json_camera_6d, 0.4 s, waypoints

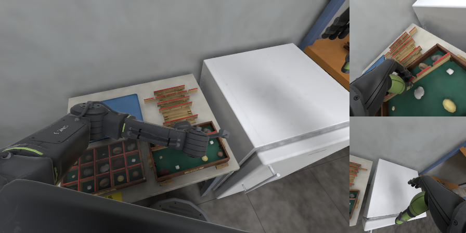R 344 -143 355, 0 56 83, 20 -81 55, 96, tips 15 -12 123, 21 106 124, 4 106 125, -13 107 122, -28 104 102. L 40 92 676, -2 55 83, 25 81 -53, 0, tips 15 -38 125, 24 -53 126, 7 -53 126, -10 -42 59, -22 -40 54. Base. Head 12 56. Camera 659, 0 -56 -83
{"right": {"position": [0.344, -0.143, 0.355], "rotation": [-0.979, -0.169, 0.113, 0.203, -0.813, 0.546], "gripper": 0.096, "thumb": [0.015, -0.012, 0.123], "index": [0.021, 0.106, 0.124], "middle": [0.004, 0.106, 0.125], "ring": [-0.013, 0.107, 0.122], "little": [-0.028, 0.104, 0.102]}, "left": {"position": [0.040, 0.092, 0.676], "rotation": [0.969, -0.195, 0.152, 0.246, 0.811, -0.531], "gripper": 0.000, "thumb": [0.015, -0.038, 0.125], "index": [0.024, -0.053, 0.126], "middle": [0.007, -0.053, 0.126], "ring": [-0.010, -0.042, 0.059], "little": [-0.022, -0.040, 0.054]}, "base": [0.000, 0.000, 0.000], "head": [0.204, 0.980]}

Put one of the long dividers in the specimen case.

{"right": {"position": [0.344, -0.142, 0.354], "rotation": [-0.979, -0.168, 0.114, 0.203, -0.813, 0.545], "gripper": 0.096, "thumb": [0.015, -0.012, 0.123], "index": [0.021, 0.106, 0.124], "middle": [0.004, 0.106, 0.125], "ring": [-0.013, 0.107, 0.122], "little": [-0.028, 0.104, 0.102]}, "left": {"position": [0.040, 0.100, 0.686], "rotation": [0.969, -0.195, 0.151, 0.246, 0.811, -0.530], "gripper": 0.000, "thumb": [0.016, -0.044, 0.123], "index": [0.023, -0.051, 0.124], "middle": [0.006, -0.049, 0.125], "ring": [-0.010, -0.042, 0.059], "little": [-0.021, -0.040, 0.054]}, "base": [0.000, 0.000, -0.001], "head": [0.204, 0.980]}
